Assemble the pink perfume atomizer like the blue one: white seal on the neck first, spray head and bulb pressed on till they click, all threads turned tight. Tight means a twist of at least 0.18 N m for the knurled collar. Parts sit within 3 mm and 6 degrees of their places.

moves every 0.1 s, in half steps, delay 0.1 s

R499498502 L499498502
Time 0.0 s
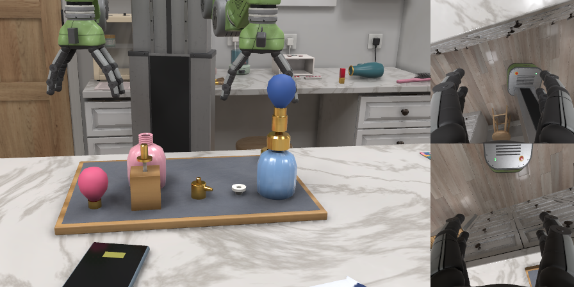C518 R428554506500600500599500485126t518426647i518574647m482574647r482426647e414517577 L523554497500600500401500515126t518574647i518426647m482426647r482574647e510518568

B503502500
B510507500
B520514500
B530521500
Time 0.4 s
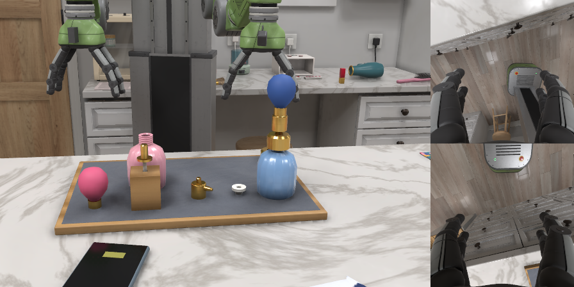C518 R429553504500600500599500485126t518426647i518574647m482574647r482426647e415517575 L524553495500600500401500515126t518574647i518426647m482426647r482574647e511518566

R506504492 B538527500
B545532500
B550536500
B552537500
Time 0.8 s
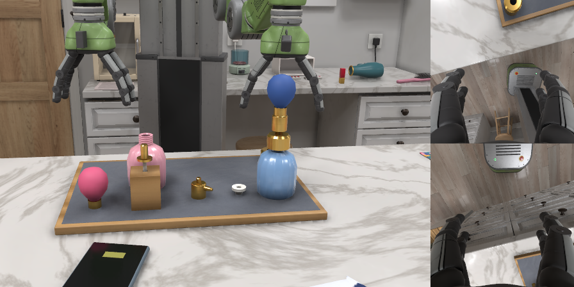C518 R439554484500600500599500485126t518426647i518574647m482574647r482426647e424517559 L534553476500600500401500515126t518574647i518426647m482426647r482574647e520518550

B552537500
L499498504 B551536500
B548534500
B543530499
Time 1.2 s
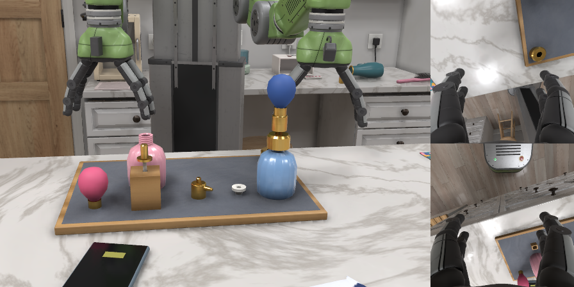C518 R452554459500600500599500485126t518426647i518574647m482574647r482426647e436517534 L547554451500600500401500515126t518574647i518426647m482426647r482574647e533518525

B535525499
B527519500
B517513501
B508506500
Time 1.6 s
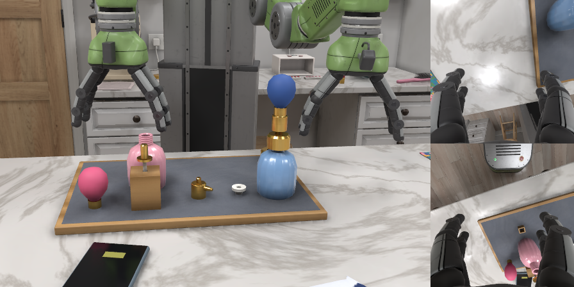C518 R460554443500600500599500485126t518426647i518574647m482574647r482426647e445517517 L555554435500600501401500515126t518574647i518426647m482426647r482574647e541518508

hold
hold
hold
hold
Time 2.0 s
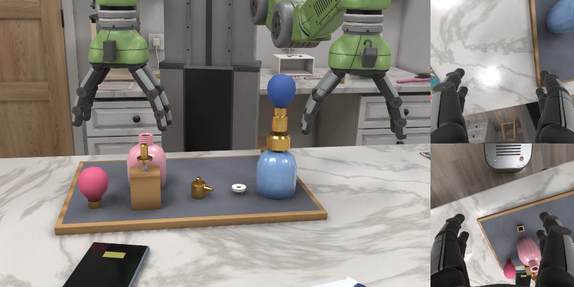C518 R460553444500600500599500485126t518426647i518574647m482574647r482426647e446517515 L555553435500600500401500515126t518574647i518426647m482426647r482574647e542518506

hold
hold
hold
hold
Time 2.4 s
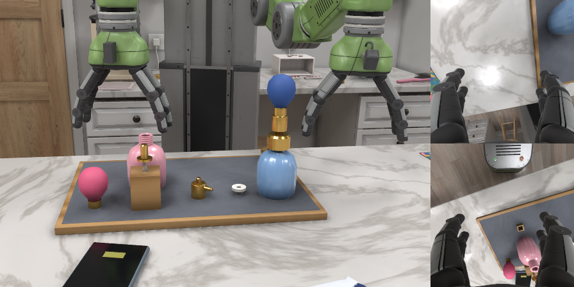C518 R460554443500600500599500485126t518426647i518574647m482574647r482426647e446517514 L555554434500600500401500515126t518574647i518426647m482426647r482574647e542518505

hold
R502498501500496500500t500502500i500498500m500498500r500502500 L493498503497500501500t500498500i500502500m500502500r500498500
R505496496500492500500t500508500i500492500m500492500r500508500 L489500502494500501500t500492500i500508500m500508500r500492500
R510492492500484500500t500512500i500488500m500488500r500512500 L479500502492500502500t500488500i500512500m500512500r500488500
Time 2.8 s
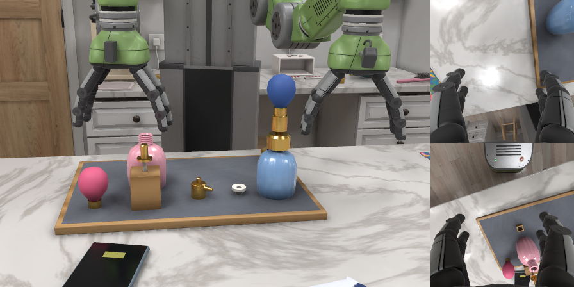C518 R460553443500600500599500487126t518428647i518572647m482572647r482428647e446516514 L555553434500600499401500515126t518573647i518427647m482427647r482573647e542518506

R515488489500476500500t500511500i500489500m500489500r500511500 L469500503489502502500t500489500i500511500m500511500r500489500
R521482483500468500500t500508499i500489499m500489499r500511499e510490475 L459500503483502503500t500492500i500511500m500511500r500489500e495510511
R526480479498460499500t500506500i500489500m500489500r500511500 L449500504478502504500t500494500i500509500m500509500r500491500
R534478475498454499500t500505500i500489500m500489500r500511500 L442500506475502505500t500495500i500504500m500504500r500496500
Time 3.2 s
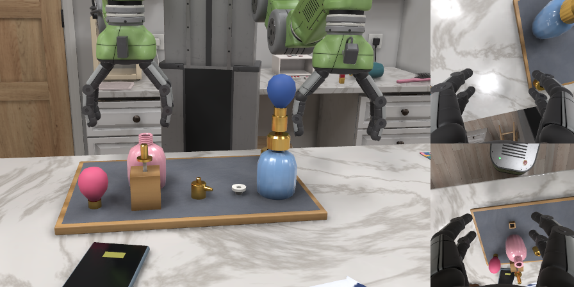C518 R464551439500600500600500507100t518441647i518557647m482557647r482443647e448514511 L547554434498599489401500516101t518559647i518442647m482442647r482558647e541522510

R539476471498450499500t500506500i500488500m500488500r500512500 L438502509477502506500t500495500i500504500m500504500r500497500
R539480468498448499500t500507500i500489500m500489500r500511500 L438502509477502506500t500494501i500517500m500517500r500483500
R540484469500446500500t500508500i500489500m500489500r500511500 L438502509477502506500t500503500i500501500m500501500r500499500
R499500502500500500500t500509500i500488500m500488500r500512500 L499500502500500500500t500500499i500498500m500498500r500502500
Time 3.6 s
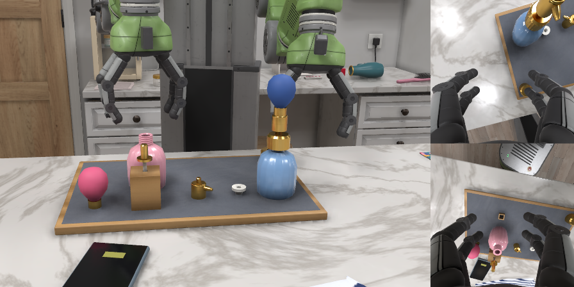C518 R470547435500600500594500533079t518449647i518544647m482544647r482456647e451510505 L538553434496597475401500516083t518552647i518453647m482453647r482547647e539528518

Rt500509500i500488500m500488500r500512500 Lt500482499i500519498m500519498r500480498
R499498502t500509500i500488500m500488500r500512500 L498500503t500463495i500547489m500547489r500453489
Rt500509500i500489500m500489500r500511500 Lt500455489i500560478m500560478r500440478
Rt500512500i500494500m500494500r500506500 Lt500470490i500541482m500541482r500460482
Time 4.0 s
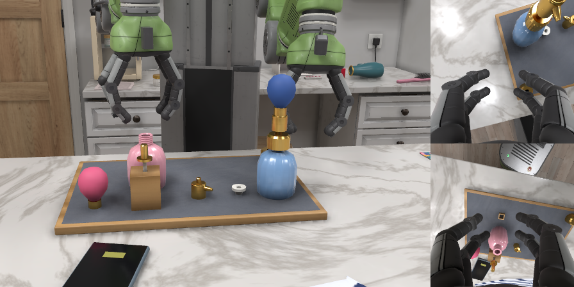C518 R470547435500600500594500533054t518460647i518530647m482530647r482470647e451510505 L538554434496597475401500516031t518528645i518481643m482481643r482519643e539528518

Rt500512500i500496500m500496500r500504500 Lt500513504i500475508m500475508r500525508
Lt500527507i500459513m500465510r500535510
Rt500512497i500480494m500480494r500520494 Lt500530506i500456511m500462508r500538508
Rt500503500i500499500m500499500r500501500 Lt500523501i500470502m500472502r500528502
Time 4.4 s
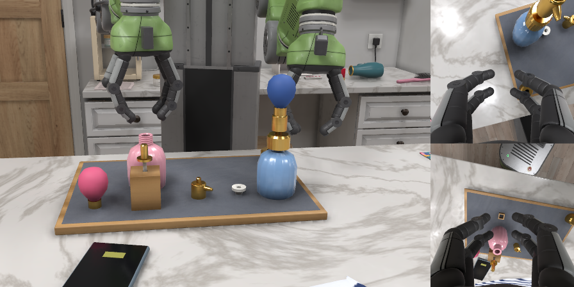C518 R470547435500600500594500533035t518473647i518524647m482524647r482476647e451510505 L538554434496597476401500516045t518533647i518472646m482470646r482530646e539528518

Rt500501501 Lt500516500i500481500m500482500r500518500
Rt500498501
L496498502
R503498499498496499500 L492498502
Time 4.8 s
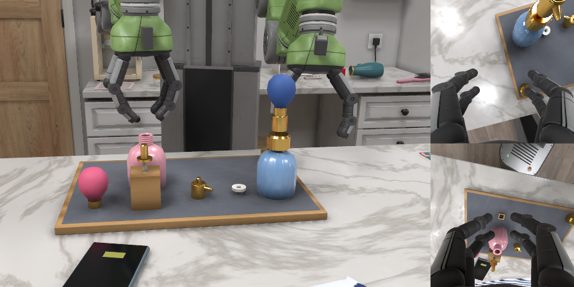C518 R470547435500600500594500533031t518476647i518523647m482523647r482477647e451510505 L538554434496597476401500516088t518553647i518448647m482448647r482552647e539528518

R508498496498488499500 L483500500
R498498503500502500500 L501500503
hold
R498500503500500500500 L501498503
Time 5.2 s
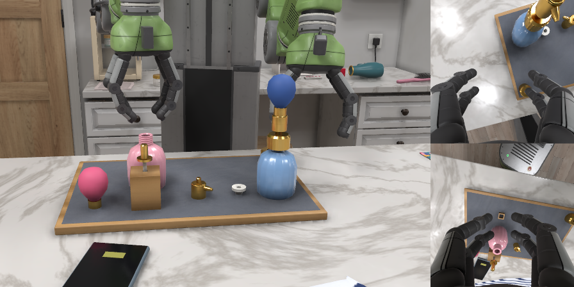C518 R470547435500600500594500533032t518476646i518524647m482524647r482476647e451510505 L538554434496597476401500516089t518553647i518447647m482448647r482553647e539528518

hold
hold
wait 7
R504498498500496500500 L500484486511498498500
R507496493500490500500e502500494 L499470470522498496500e499450427
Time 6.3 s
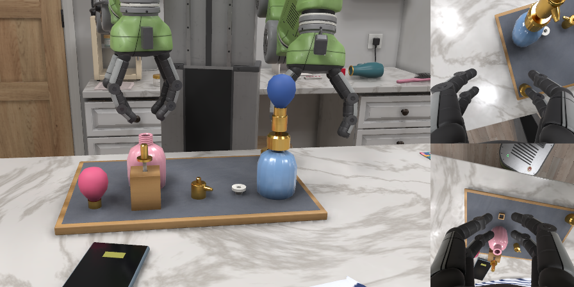C518 R470547435500600500594500533032t518476646i518524647m482524647r482476647e451510505 L538554434496597476401500516089t518553647i518447647m482448647r482553647e539528518

R511496484500480500500 L488466475522500496500
R517496475500472500500 L477474487517500497500e495468455
R521496476500466500500 L472486502
R523492477498464499500 L467492509500502500500
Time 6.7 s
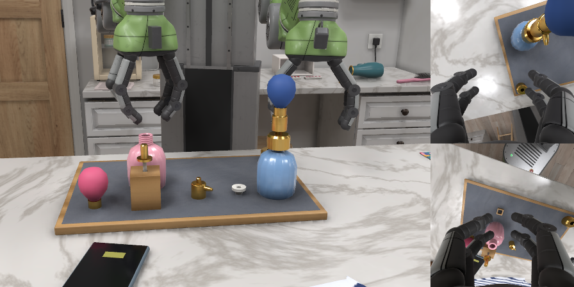C518 R473547431499600501589500546032t518476646i518524647m482524647r482476647e453508501 L536548429499600491401500516089t518553647i518447647m482448647r482553647e538519505

R523492477498464499500 L453496516
R523494477498464499500 L438498520497502501500e486508510
R523496477498464499500 L431502526496502502500e489514516
R523498477498464499500 L435502528493502503500
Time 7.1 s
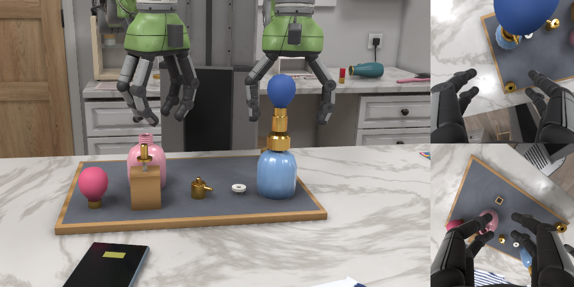C518 R478546425500600501573500568032t518476646i518524647m482524647r482476647e456506495 L526547432499599490401500517090t518553647i518447647m482448647r482553647e536519507

R524496480498464499500 L447504531486502503500
R521498483498464499500 L457506538479502505500
R522500486498464499500 L462508542477502506500
R523502487500464500500 L463510543475502505500
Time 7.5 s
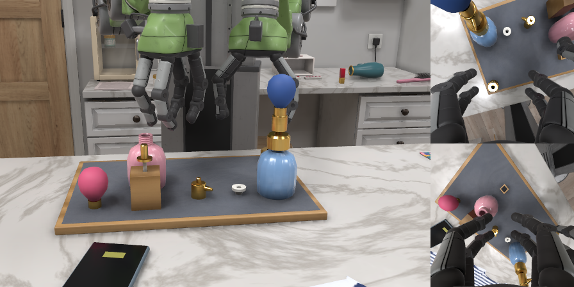C518 R483546420500600500552500585032t518476646i518524647m482524647r482476647e459503491 L514548438497598480402500518090t518553647i518447647m482448647r482553647e535525515

R525502485500464500500e514482483 L465510534475502505500e519534557
R526504484498464499500 L466510525477502506500
R523506484498464499500 L470508516477502506500
R522510486498464499500 L475508512475502507500
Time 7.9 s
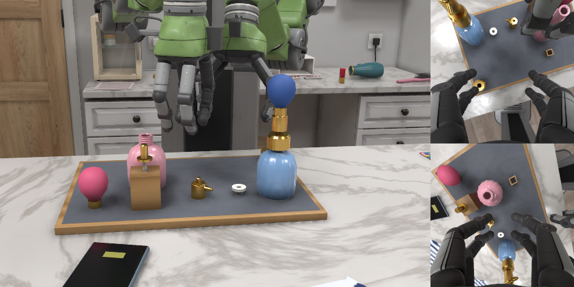C518 R489546417500600501527499596032t518476646i518524647m482524647r482476647e462500487 L507550444493592462402500519090t518553647i518447647m482448647r482553647e539534527

R523512487498464499500 L479506510475502507500
R522514489498464499500 L477506509475502505500
R522518489498464499500 L475508507475500505500
R521520488498464499500 L475508505474500506500
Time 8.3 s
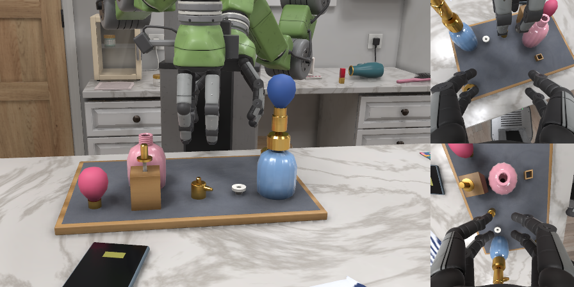C518 R494549413500600501500499600032t518476646i518524647m482524647r482476647e465499483 L501552446489583446402500520090t518553647i518447647m482448647r482553647e544540534

R522522486499464502500 L475508505475502507500
R522522486500464500500 L476508503477502506500
R520520489498464499500 L476508503475502505500
R515518493498466499500 L477508501474502506500
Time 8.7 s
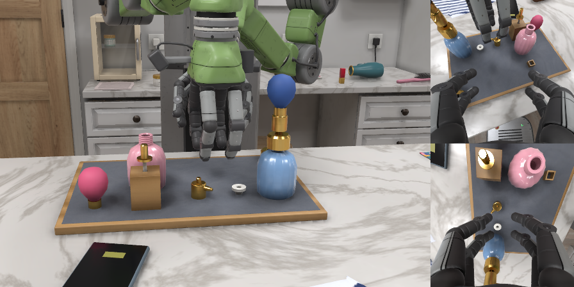C518 R499554410499600501473499596032t518476646i518524647m482524647r482476647e468498480 L496553446485572432402499521090t518553647i518447647m482448647r482553647e551543540

R515518493498474499500 L477508501474502506500
R513520492498484499500 L478508500474502506500
R512524494 L473508496475502505500
R508524496e507532493 L470510491475502505500e509504497
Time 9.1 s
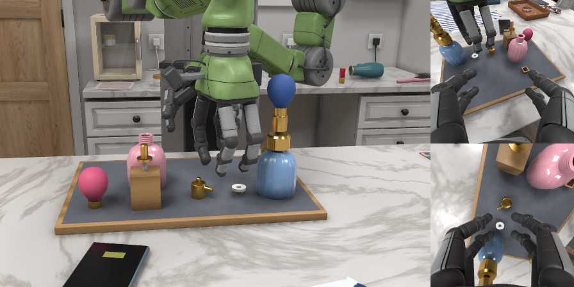C518 R503559408500600500454500589032t518476646i518524647m482524647r482476647e470498478 L492555445481557420403499522090t518553647i518447647m482448647r482553647e558545543

R504514498 L462512481474502506500
R499506502 L458512473475502507500
L458510466475502507500
L464510463477502506500
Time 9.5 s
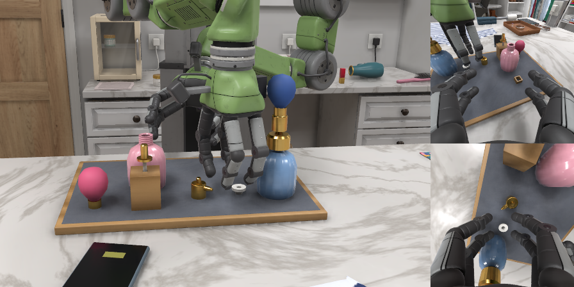C518 R504562407500600500454500589032t518476646i518524647m482524647r482476647e471502477 L484557440478540411403499523090t518553647i518447647m482448647r482553647e559547540

L474508470481502504500
L484504481486500503500
L491502492493500503500
hold
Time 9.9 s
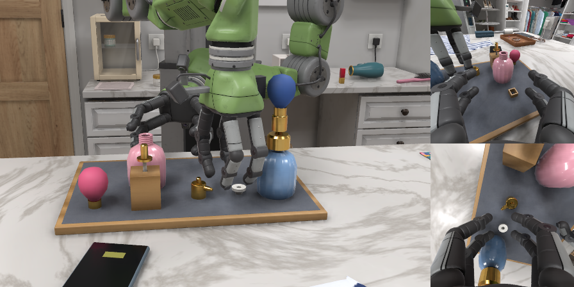C518 R504562407500600500454500589032t518476646i518524647m482524647r482476647e471502477 L478558433477527407403500524090t518553647i518447647m482448647r482553647e554550537

hold
hold
hold
R498498503 L498498503
R497496505 L497496505
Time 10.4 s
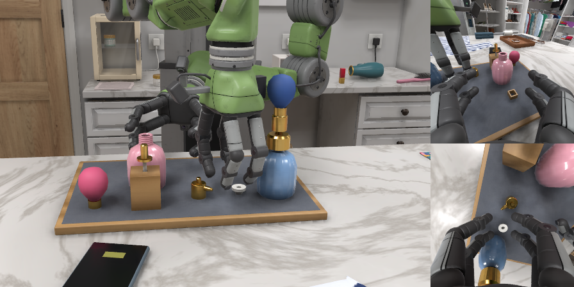C518 R504562407500600500454500589032t518476646i518524647m482524647r482476647e471502477 L478558433476526406403499524090t518553647i518447647m482448647r482553647e554550537

hold
R498498503
hold
hold
R499502502500498500500 L496506488498500499500t500494500i500505500m500505500r500495500
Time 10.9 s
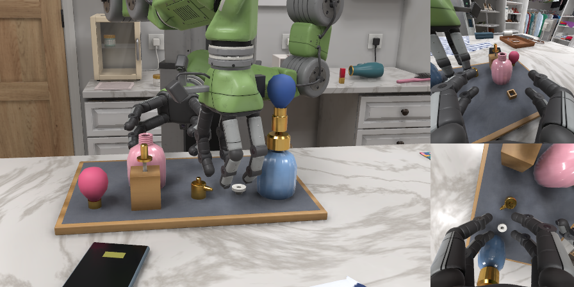C518 R504562407500600500454500589032t518476646i518524647m482524647r482476647e471503477 L478558433476526406403499524090t518553647i518447647m482448647r482553647e554550537

R499508502 L492510473
R498514503 L488514460i500505500
R498518503t500502500i500497500m500497500r500503500 L487518455t500495500i500507500m500506500r500494500
R498518503t500504500i500495500m500495500r500505500 L488516458t500492500i500511500m500511500r500489500
